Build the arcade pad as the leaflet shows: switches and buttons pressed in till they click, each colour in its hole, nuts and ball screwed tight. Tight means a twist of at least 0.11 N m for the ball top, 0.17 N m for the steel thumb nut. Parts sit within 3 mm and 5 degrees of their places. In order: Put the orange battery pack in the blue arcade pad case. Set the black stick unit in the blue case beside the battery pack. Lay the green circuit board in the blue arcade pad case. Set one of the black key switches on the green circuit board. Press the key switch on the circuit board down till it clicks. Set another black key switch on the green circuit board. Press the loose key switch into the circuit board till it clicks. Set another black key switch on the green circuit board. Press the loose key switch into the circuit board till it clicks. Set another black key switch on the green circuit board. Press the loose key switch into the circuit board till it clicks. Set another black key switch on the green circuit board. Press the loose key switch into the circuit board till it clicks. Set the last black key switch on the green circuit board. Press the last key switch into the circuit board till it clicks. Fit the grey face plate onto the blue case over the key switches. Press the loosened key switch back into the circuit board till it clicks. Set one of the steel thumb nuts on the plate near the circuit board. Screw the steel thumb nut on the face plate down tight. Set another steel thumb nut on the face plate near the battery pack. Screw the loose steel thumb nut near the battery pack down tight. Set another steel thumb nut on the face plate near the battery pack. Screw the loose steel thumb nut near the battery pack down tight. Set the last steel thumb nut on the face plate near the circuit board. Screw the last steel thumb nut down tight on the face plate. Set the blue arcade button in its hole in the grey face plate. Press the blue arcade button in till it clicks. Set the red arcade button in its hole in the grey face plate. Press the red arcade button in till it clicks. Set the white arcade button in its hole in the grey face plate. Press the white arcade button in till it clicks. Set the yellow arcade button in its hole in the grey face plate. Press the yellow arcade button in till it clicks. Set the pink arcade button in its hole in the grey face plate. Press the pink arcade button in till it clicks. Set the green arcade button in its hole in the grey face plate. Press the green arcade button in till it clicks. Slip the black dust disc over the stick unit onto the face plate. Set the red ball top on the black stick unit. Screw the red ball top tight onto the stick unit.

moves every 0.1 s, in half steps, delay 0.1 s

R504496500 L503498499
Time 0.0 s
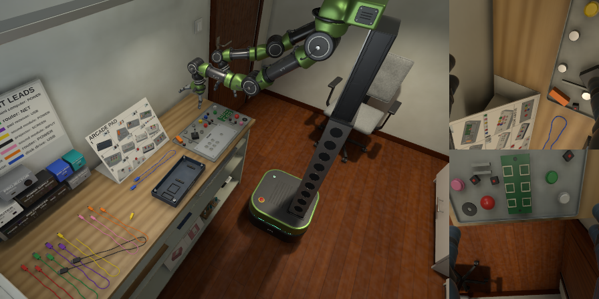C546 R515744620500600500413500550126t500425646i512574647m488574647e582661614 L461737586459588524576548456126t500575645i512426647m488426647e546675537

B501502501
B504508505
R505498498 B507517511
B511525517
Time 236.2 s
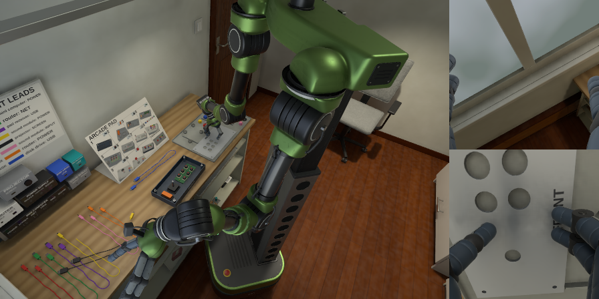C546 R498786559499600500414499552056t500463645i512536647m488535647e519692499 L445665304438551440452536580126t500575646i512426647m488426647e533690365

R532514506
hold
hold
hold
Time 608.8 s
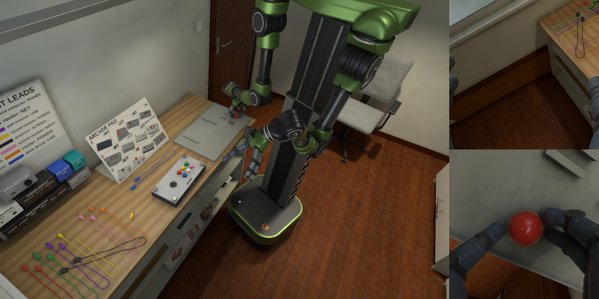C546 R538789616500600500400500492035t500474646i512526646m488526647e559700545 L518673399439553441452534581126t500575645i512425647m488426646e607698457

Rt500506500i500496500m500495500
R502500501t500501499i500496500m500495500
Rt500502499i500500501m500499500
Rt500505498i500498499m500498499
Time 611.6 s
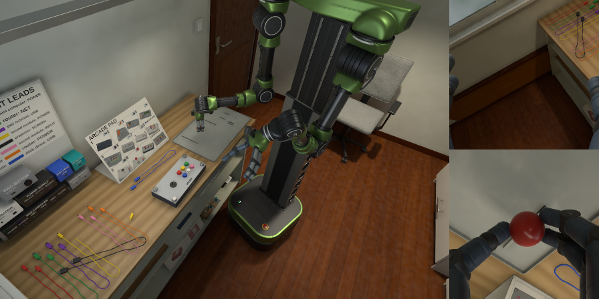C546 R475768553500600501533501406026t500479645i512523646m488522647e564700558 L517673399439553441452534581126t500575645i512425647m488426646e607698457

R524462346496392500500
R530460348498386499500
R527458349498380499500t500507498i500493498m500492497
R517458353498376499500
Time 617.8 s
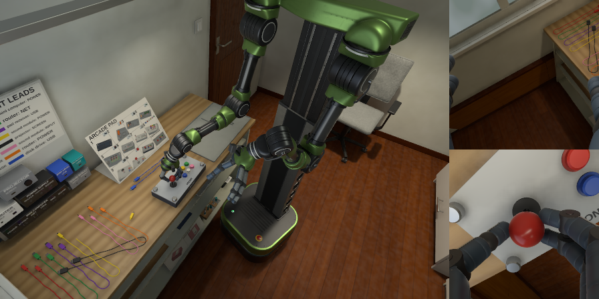C546 R447771458500600500587500549026t500479645i512522646m488522646e526699523 L504673377439553441452534581126t500575645i512425647m488426646e594698436

hold
hold
R504492500
R506480496
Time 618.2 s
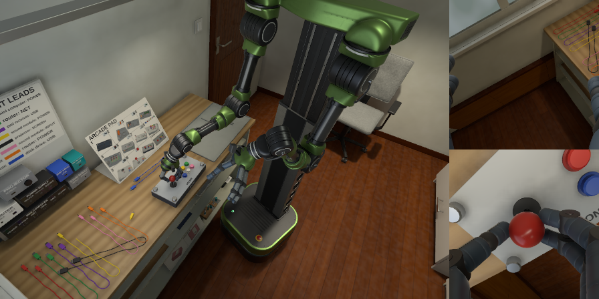C546 R447771458500600500587500549026t500479645i512522646m488522645e526699523 L504673377439553441452534581126t500575645i512425647m488426646e594698436

R509470491
R509464486
R510472489
hold
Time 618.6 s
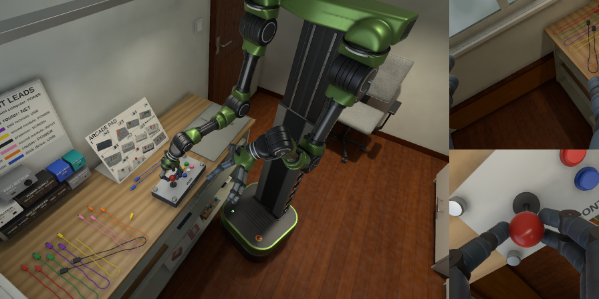C546 R447768457500600500587500548026t500479645i512522646m488522646e527699523 L504673377439553441452534581126t500575645i512425647m488426646e594698436

hold
hold
hold
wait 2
R499506506
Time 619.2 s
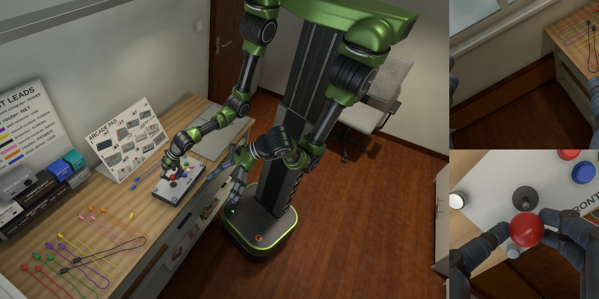C546 R448766456500600500587500549026t500479645i512522646m488522646e527699523 L504673377439553441452534581126t500575645i512425647m488426646e594698436

R497514512
R495520515
R496522514
R497518507
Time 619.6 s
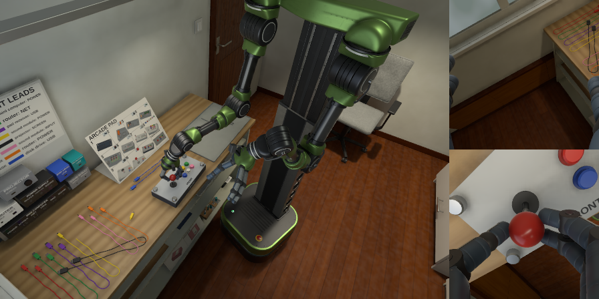C546 R447768458500600500587500548026t500479645i512522646m488522646e527699523 L504673377439553441452534581126t500575645i512425647m488426646e594698436

R498514504
R501514503
R501516503
R502512501
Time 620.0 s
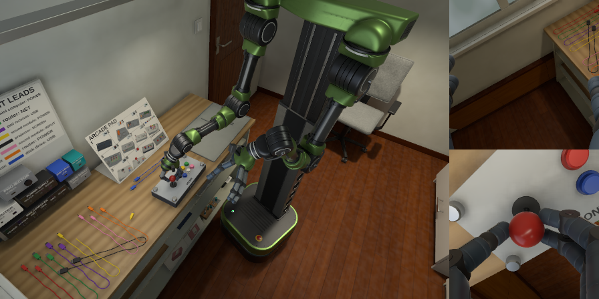C546 R447771458500600500587500549026t500479645i512522646m488522646e527699523 L504673377439553441452534581126t500575645i512425647m488426646e594698436

R502508501
hold
hold
hold
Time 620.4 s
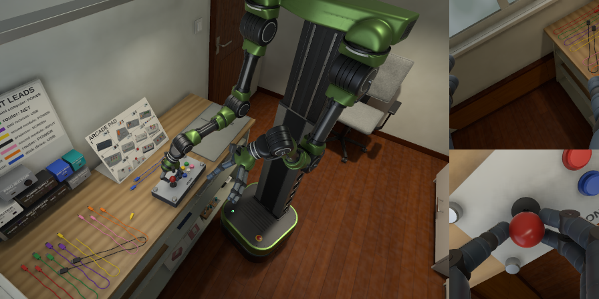C546 R447772458500600500587500549026t500479645i512522646m488522645e526699523 L504673377439553441452534581126t500575645i512425647m488426646e594698436

R501502503500522500500
R501502503500550500500
R500502504500584500500
R500502504502610501500
R500502504502630501500t500507499i500493498m500494499
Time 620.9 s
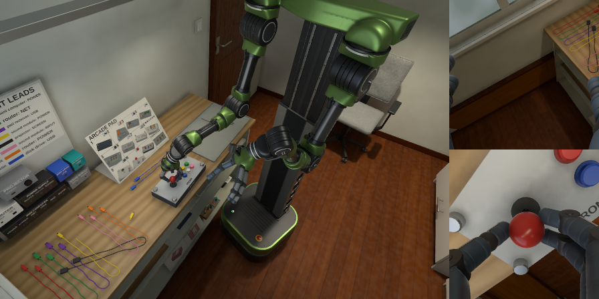C546 R447772458500600500595500530026t500479645i512522646m488522645e526699521 L504673377439553441452534581126t500575645i512425647m488426646e594698436

R502502505501642503500
R502500505501650503500
R502500505501652503500
R503500504504654502500
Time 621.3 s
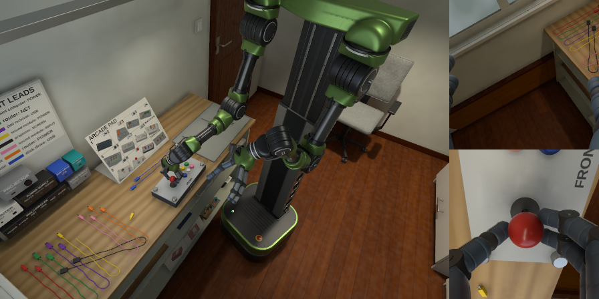C546 R447772459501600499591499459026t500479646i512521645m488521646e520696514 L504673377439553441452534581126t500575645i512425647m488426646e594698436

R503500504504654502500
R503500504504654500500
R505500504503652499500
R505500503503652499500
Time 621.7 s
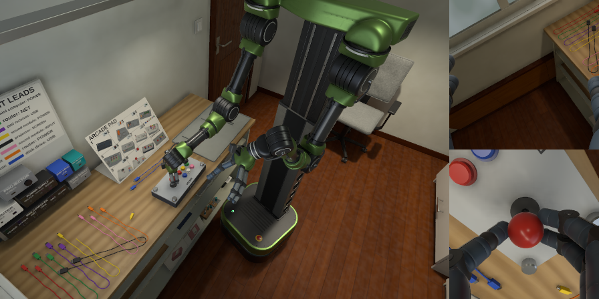C546 R447772459499600499532499405025t500479646i512521645m488521646e510690503 L504673377439553441452534581126t500575645i512425647m488426646e594698436

R505500503501652498500
R505498503501652498500
R505498503501652498500
R504500500501652498500i500495499
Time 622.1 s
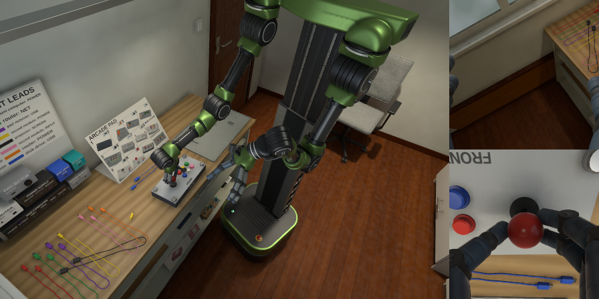C546 R448772459498600499453499412025t500478646i512521645m488521646e499683498 L504673377439553441452534581126t500575645i512425647m488426646e594698436

R504500500499652497500
R504500500499652497500
R504500500499654497500
R503500499499654497500
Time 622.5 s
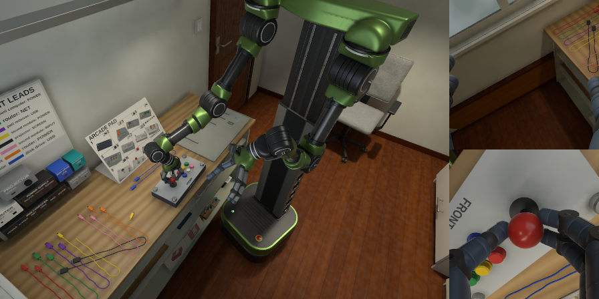C546 R448772458498600500403498474025t500478646i512521645m488521646e496683502 L504673377439553441452534581126t500575645i512425647m488426646e594698436

R503500499496654498500
R503500499496652498500
R503500499496652500500
R501500498497652501500
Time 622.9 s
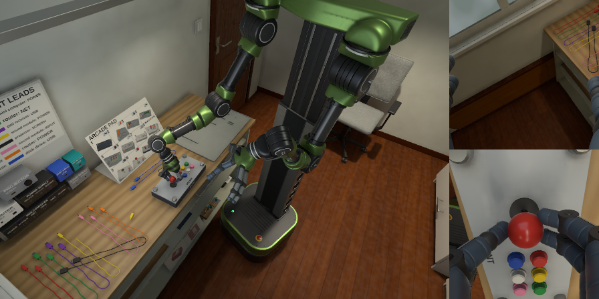C546 R448772458499600501416498554025t500478646i512521645m488521646e503690511 L504673377439553441452534581126t500575645i512425647m488426646e594698436

R500500500497654501500
R500500500497654501500
R500500500496648503500
R499498497495612502500
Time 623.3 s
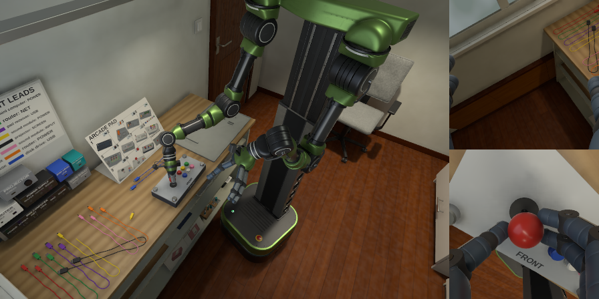C546 R448772458500600502482498598025t500479646i512521645m488521646e516696519 L504673377439553441452534581126t500575645i512425647m488426646e594698436

Rt500508497i500495499
hold
hold
hold
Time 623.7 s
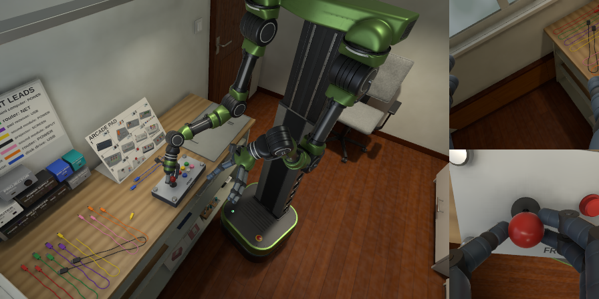C546 R447772458501600500529500596025t500479646i512522645m488521646e522698522 L504673377439553441452534581126t500575645i512425647m488426646e594698436

hold
R503494504499498502500t500506498i500496499m500496499
R503492504500492500500t500502500i500498500m500498500
R503490504500478500500t500499500i500501500m500501500
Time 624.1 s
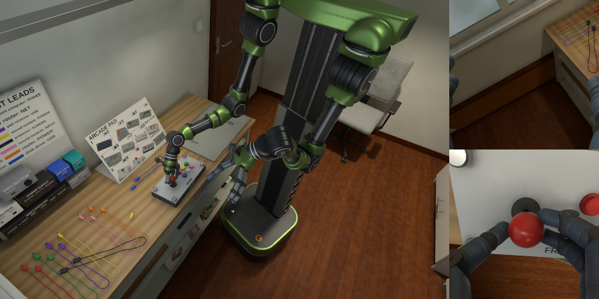C546 R447772458500600500530500595026t500479645i512522646m488521646e522698523 L504673377439553441452534581126t500575645i512425647m488426646e594698436

R501492503500460500500t500498500i500502500m500502500
R503496504500424500500t500497500i500503500m500503500
R504498502500390500500i500503500m500503500
R502498501500364500500t500498500i500501500
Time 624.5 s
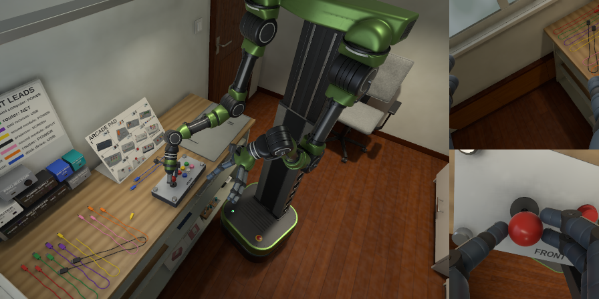C546 R448771458500600501504499600031t500476646i512524646m488524646e521698522 L504673377439553441452534581126t500575645i512425647m488426646e594698436

R503498499499350497500i500499500m500501500
R502496501499346497500
R503496499499346497500m500499500
R504496502499346497500
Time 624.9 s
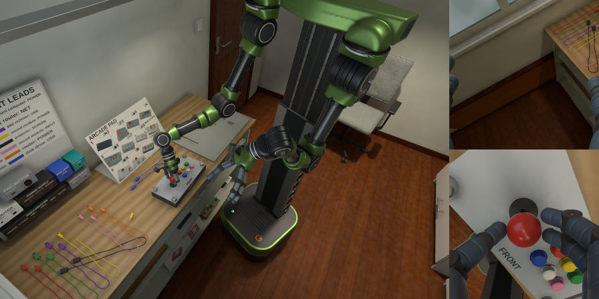C546 R447771458499600501432498573034t500474646i512524646m488525646e509693516 L504673377439553441452534581126t500575645i512425647m488426646e594698436

R504496502502346496500
R504496502502344496500
R504496502502344496500
R504496502504344497500
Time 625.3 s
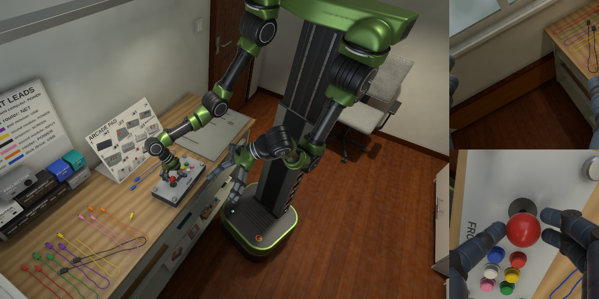C546 R447771458498600499400498498033t500474646i512524646m488525646e498686506 L504673377439553441452534581126t500575645i512425647m488426646e594698436

R505496503504346497500t500501499
R504496502503346499500
R503496504503346499500
R503496504503344499500
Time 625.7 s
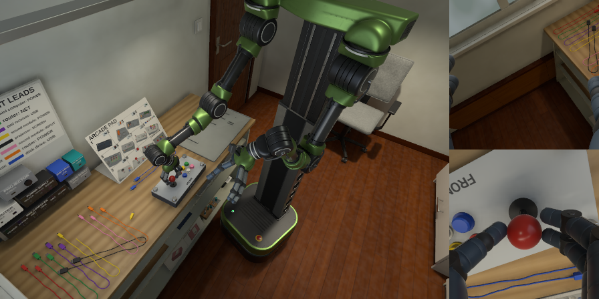C546 R447771458500600499435499424033t500474645i512524646m488525646e496682498 L504673377439553441452534581126t500575645i512425647m488426646e594698436

R503496504502344501500
R501496503502344501500
R501498503502346501500
R501498503504346502500
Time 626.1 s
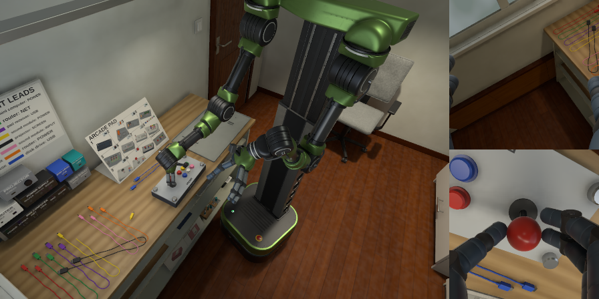C546 R447771458501600499514499401033t500475645i512524646m488525646e506687500 L504673377439553441452534581126t500575645i512425647m488426646e594698436

R503498504501346503500t500499501
R503498504501344503500
R502498501501344503500t500498500
R502498501499346502500i500501500m500501500
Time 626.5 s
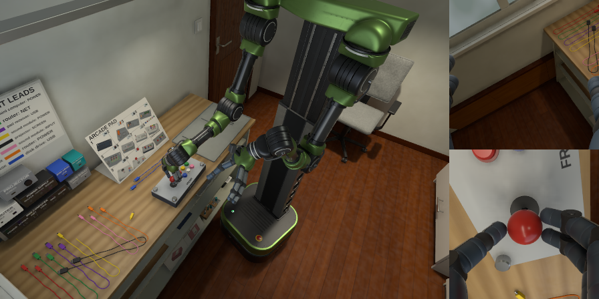C546 R447771458501600500583499444034t500474646i512524646m488525646e517694509 L504673377439553441452534581126t500575645i512425647m488426646e594698436

R500498500499348502500i500502500
R500498500496358503500m500502500
R500500500496370503500
R498498499496408503500
